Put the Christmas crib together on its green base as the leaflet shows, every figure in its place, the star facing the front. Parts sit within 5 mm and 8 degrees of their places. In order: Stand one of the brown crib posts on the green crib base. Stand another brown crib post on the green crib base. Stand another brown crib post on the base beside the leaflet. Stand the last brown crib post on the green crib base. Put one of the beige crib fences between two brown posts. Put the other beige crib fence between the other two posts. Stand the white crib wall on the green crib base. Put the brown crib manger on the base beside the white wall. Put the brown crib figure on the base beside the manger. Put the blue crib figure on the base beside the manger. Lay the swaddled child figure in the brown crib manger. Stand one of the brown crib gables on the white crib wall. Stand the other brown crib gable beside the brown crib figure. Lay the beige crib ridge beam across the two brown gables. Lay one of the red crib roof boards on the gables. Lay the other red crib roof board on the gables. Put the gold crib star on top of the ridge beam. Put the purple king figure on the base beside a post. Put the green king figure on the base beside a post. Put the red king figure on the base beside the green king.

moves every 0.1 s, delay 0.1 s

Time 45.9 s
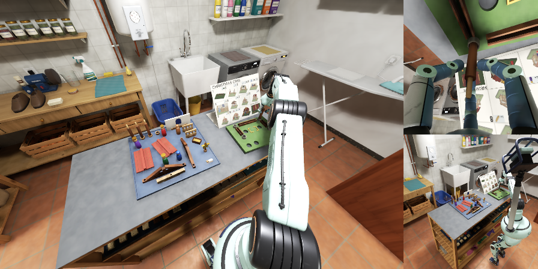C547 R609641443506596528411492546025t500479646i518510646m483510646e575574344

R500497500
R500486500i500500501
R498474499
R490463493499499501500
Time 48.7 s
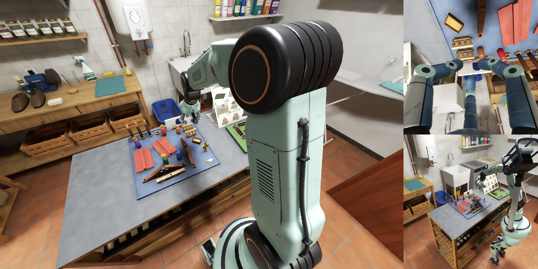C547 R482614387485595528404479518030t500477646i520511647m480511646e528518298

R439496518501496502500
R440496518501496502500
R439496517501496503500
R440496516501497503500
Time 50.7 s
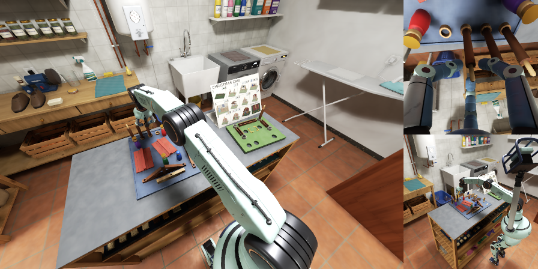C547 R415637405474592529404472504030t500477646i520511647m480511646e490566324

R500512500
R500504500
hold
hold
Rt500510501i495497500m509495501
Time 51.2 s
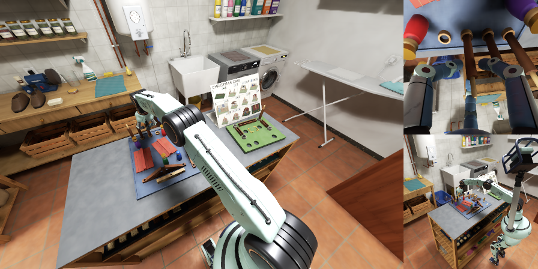C547 R415642405474592529404472504030t500477646i520511647m480511646e489568324

hold
Rt500505500i495497500m505498500
Rt500503499i494497499m503498499
Rt500505498i494497497m506497497
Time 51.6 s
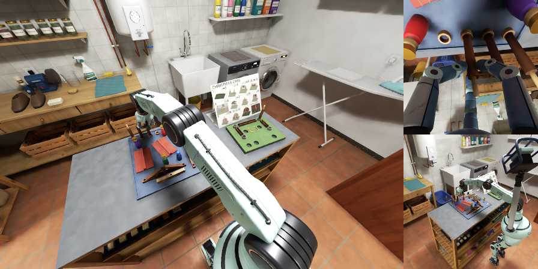C547 R415642405474592529404472504017t500485647i516509648m486508647e489568324

Rt500509496i490495494m511494494
Ri490494494m512494494
hold
R500496500
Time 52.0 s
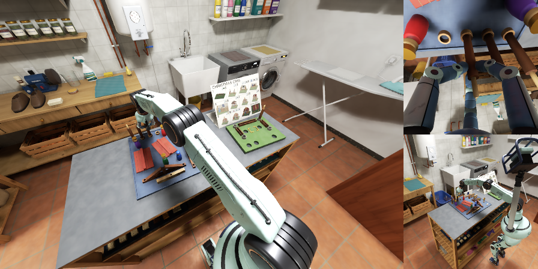C547 R415642405474592529404472504014t500487646i515509647m487507647e489568324

R500489500
R500482500t500508496
R500479500i489494494
R500483500i489493494m511495494
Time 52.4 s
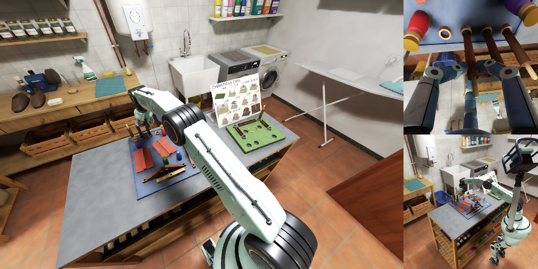C547 R415636405474592529404472504013t500487646i515508647m488506647e490566324

R500492500m512494494
hold
Rt500509496i488493494
hold
R500492500i487493493m513494493
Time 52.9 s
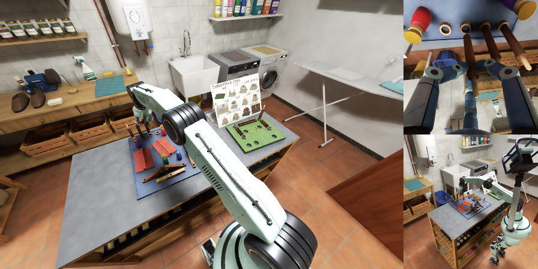C547 R415633405474592529404472504013t500487646i515508647m488506646e490565323

R500477500i487492493
R505462500t500510495
R515452500
R531456502i486492492
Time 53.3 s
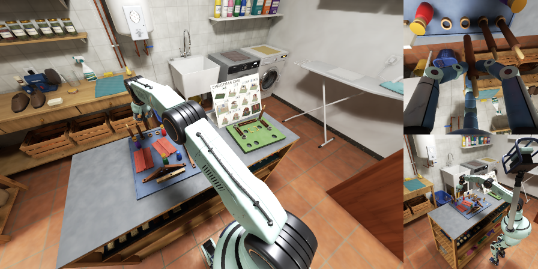C547 R416624405474592529404472504013t500487646i515508647m488506646e491563323

R549475503499500499500m514493493
R560494504
R564501504499501500500
R566504503
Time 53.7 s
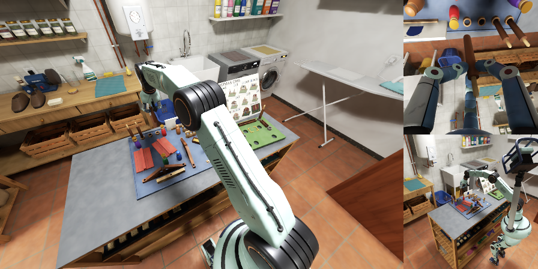C547 R432612406474592529404472504013t500487646i515508646m488506646e503545320

R565504503499501499500
R563504504
R564505504498500499500
R564505504
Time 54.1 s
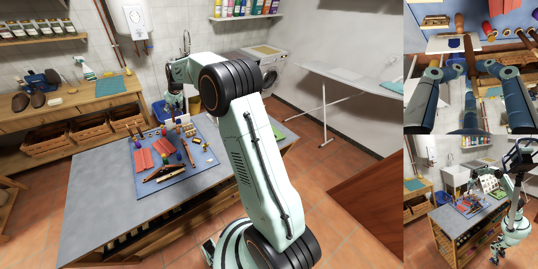C547 R464614408474592528404472505013t500487646i515508646m488506646e518533316

R564504504499501499500
R564504504
R563505503
R564505504499501499500
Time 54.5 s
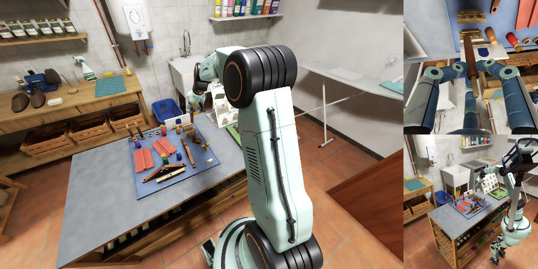C547 R492616410474593527404472506013t500487646i515508646m488506646e529528315

R565505504
R564504504
R564505504499501499500
R564505504
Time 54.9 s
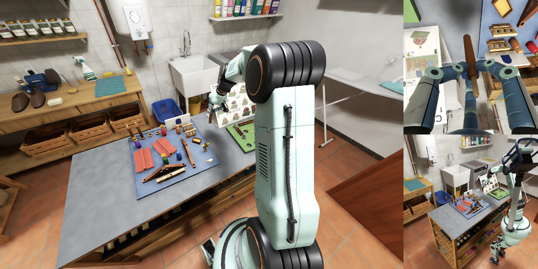C547 R520618412475593527404472507013t500487646i515508646m488506646e540526315

R564505504
R564505504499500499500
R564504504499501499500
R564505504
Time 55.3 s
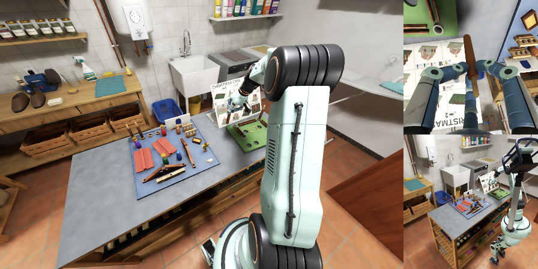C547 R548620413475593526404472508013t500487646i515508646m488506646e550529318

R564505503
R564505504499501499500
R564504504
R564505504
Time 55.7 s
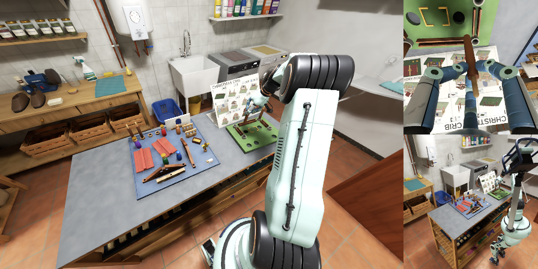C547 R573622415476594525404473509013t500487646i515508646m488506646e563534323

R563505504
R564505504499501500500
R561505504
R549509503500501499500
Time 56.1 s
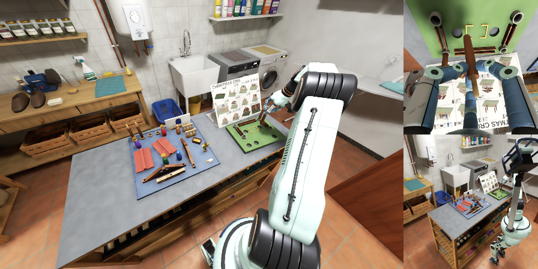C547 R601624417476594524404473510013t500487646i515508646m488506646e578546328

R531517501
R515517501
R504509501
hold
